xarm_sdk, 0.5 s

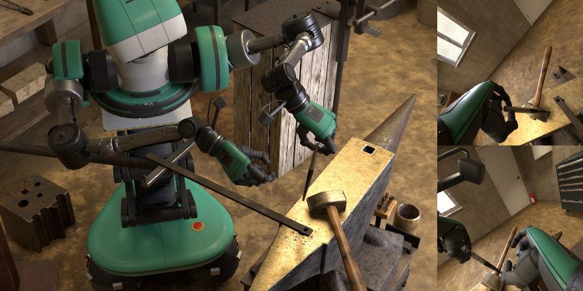R 598 274 992, -1 89 -46, 100 1 0, 16, tips 17 25 106, 17 69 108, 6 43 74, -10 40 66, -22 39 59. L 580 388 1016, -18 13 -98, -65 -76 2, 2, tips 19 -34 107, 19 -57 108, 6 -45 63, -10 -43 56, -22 -42 51. Camera 1720 -30 2058, -75 12 -65, 17 99 -2
right.set_servo_cartesian([598.2, 273.9, 992.4, -179.8, -62.8, 90.4])
right.set_gripper_position(144)
right.move_thumb(16.7, 24.9, 106.5)
right.move_index(16.9, 69.1, 108.0)
right.move_middle(6.3, 43.3, 74.4)
right.move_ring(-9.8, 40.5, 66.2)
right.move_little(-21.6, 39.3, 59.4)
left.set_servo_cartesian([579.6, 388.1, 1016.3, 179.0, 12.7, -41.1])
left.set_gripper_position(16)
left.move_thumb(18.5, -34.2, 106.8)
left.move_index(19.3, -56.6, 108.1)
left.move_middle(6.5, -45.4, 62.7)
left.move_ring(-9.9, -43.0, 55.5)
left.move_little(-21.8, -41.7, 51.0)

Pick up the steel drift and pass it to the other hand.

right.set_servo_cartesian([611.7, 313.7, 996.9, -180.8, -72.3, 91.5])
right.set_gripper_position(148)
right.move_thumb(16.7, 24.5, 106.6)
right.move_index(17.1, 69.6, 108.2)
right.move_middle(6.3, 43.2, 74.5)
right.move_ring(-9.9, 40.6, 66.3)
right.move_little(-21.8, 39.3, 59.6)
left.set_servo_cartesian([608.9, 348.6, 1017.7, 179.3, 15.3, -35.4])
left.set_gripper_position(1)
left.move_thumb(19.4, -42.6, 102.8)
left.move_index(19.9, -48.9, 102.8)
left.move_middle(6.5, -45.4, 62.6)
left.move_ring(-10.0, -43.3, 55.3)
left.move_little(-21.3, -41.1, 51.8)
